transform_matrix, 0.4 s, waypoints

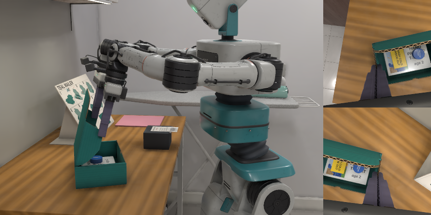R 526 -177 186, 26 0 -97, 9 -100 3, 2. L 519 67 183, 26 0 -97, -8 -100 -2, 2. Base. Camera 611 1243 519, -23 -95 -21, -97 24 0
right matrix: 0.962 0.093 0.257 0.526 0.097 -0.995 -0.003 -0.177 0.255 0.028 -0.967 0.186; gripper: 0.002
left matrix: 0.963 -0.075 0.258 0.519 -0.078 -0.997 0.002 0.067 0.257 -0.022 -0.966 0.183; gripper: 0.002
base: 0.000 0.000 0.000

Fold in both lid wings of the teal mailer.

right matrix: 0.840 -0.027 0.543 0.496 -0.037 -0.999 0.007 -0.172 0.542 -0.026 -0.840 0.148; gripper: 0.000
left matrix: 0.835 0.070 0.546 0.491 0.074 -0.997 0.014 0.062 0.546 0.028 -0.837 0.148; gripper: 0.000
